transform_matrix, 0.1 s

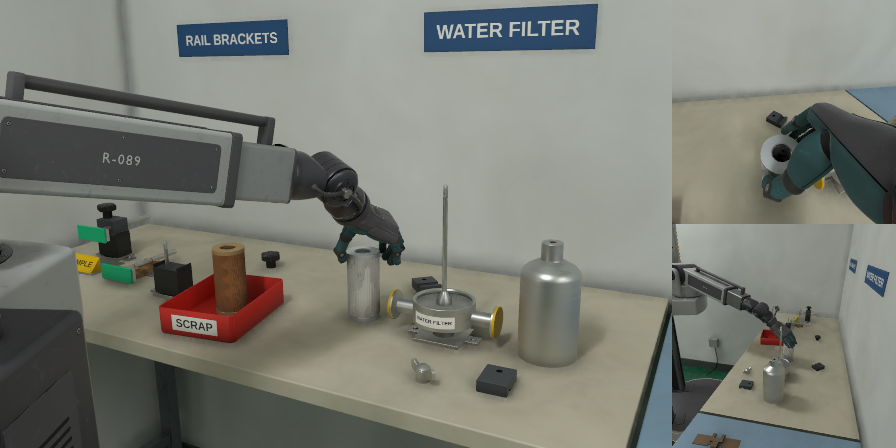R 618 -389 920, 43 26 -86, 52 -86 0, 66, tips 15 7 122, 21 89 123, 4 88 123, -13 90 120, -28 90 104. Camera -539 -494 1286, 96 13 -26, 12 -99 -3
matrix: 0.740 0.516 0.431 0.618 0.446 -0.857 0.259 -0.389 0.503 0.001 -0.864 0.920; gripper: 0.066; thumb: 0.015 0.007 0.122; index: 0.021 0.089 0.123; middle: 0.004 0.088 0.123; ring: -0.013 0.090 0.120; little: -0.028 0.090 0.104

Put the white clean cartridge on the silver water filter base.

matrix: 0.740 0.515 0.432 0.618 0.446 -0.857 0.257 -0.389 0.503 0.002 -0.865 0.910; gripper: 0.052; thumb: 0.015 0.015 0.122; index: 0.021 0.083 0.123; middle: 0.004 0.080 0.123; ring: -0.013 0.080 0.120; little: -0.028 0.085 0.106
